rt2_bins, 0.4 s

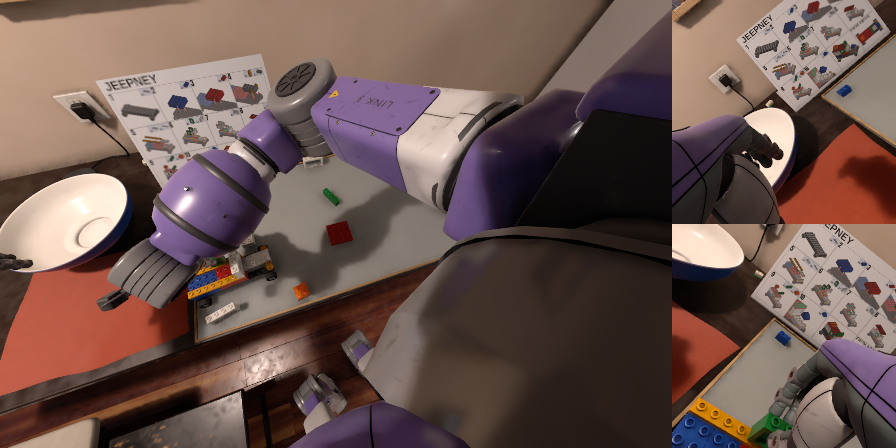R 438 50 116, 2 -1 -100, 95 -32 3, 10, tips 14 33 124, 24 58 125, 6 59 126, -10 44 56. L 515 309 222, 0 0 -100, -87 50 0, 96, tips 15 12 123, 21 -106 124, 4 -106 125, -13 -107 122. Base. Head -41 61. Camera 120 -43 585, 37 -32 -87, -66 -75 0

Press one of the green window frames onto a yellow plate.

0 129 128 126 128 128 128 255 128 128 128 128 128 128 128 128 128 128 128 128 128 128 128 128 128 128 0 128 128 128 128 128 128 128 128 128 128 128 128 128 128 128 128 128
